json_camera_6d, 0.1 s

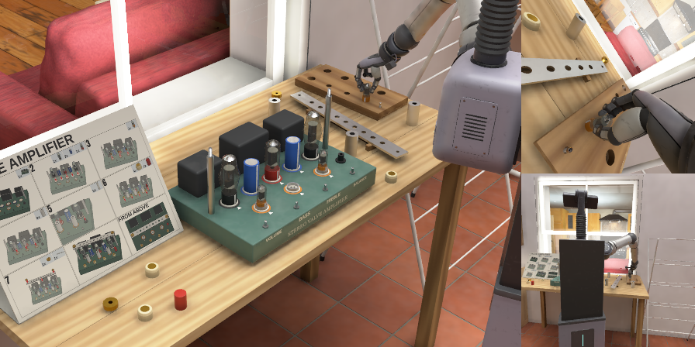R 300 -242 2267, -2 84 54, -84 -31 45, 14, tips 13 24 104, 20 50 105, 5 50 105, -8 34 52. Base. Camera 1080, 2 -84 -54
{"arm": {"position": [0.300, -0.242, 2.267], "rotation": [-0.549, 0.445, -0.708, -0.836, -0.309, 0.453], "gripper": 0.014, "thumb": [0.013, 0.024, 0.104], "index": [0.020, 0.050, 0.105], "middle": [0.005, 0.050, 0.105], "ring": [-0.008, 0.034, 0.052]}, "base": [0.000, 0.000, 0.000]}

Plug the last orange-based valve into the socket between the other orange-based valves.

{"arm": {"position": [0.300, -0.244, 2.266], "rotation": [-0.547, 0.446, -0.709, -0.837, -0.309, 0.452], "gripper": 0.000, "thumb": [0.014, 0.038, 0.100], "index": [0.018, 0.042, 0.102], "middle": [0.004, 0.043, 0.102], "ring": [-0.008, 0.034, 0.051]}, "base": [0.000, 0.000, 0.000]}
